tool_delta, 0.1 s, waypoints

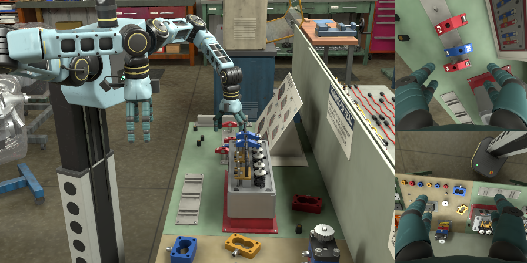R -153 432 1036, 0 100 0, -3 0 100, 112, tips 19 -66 131, 19 66 131, -19 66 131, -19 -66 131. L 113 698 1627, -1 100 0, 88 1 -48, 90, tips 19 53 131, 19 -53 131, -19 -53 131, -19 53 131. Base. Camera 831, -1 40 92, 100 2 0

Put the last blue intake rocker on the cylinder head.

R500500500500500501500t500500500i500500500m500500500r500500500 L551487555499501473501t500500500i500501500m500500500r500500500 B499500500
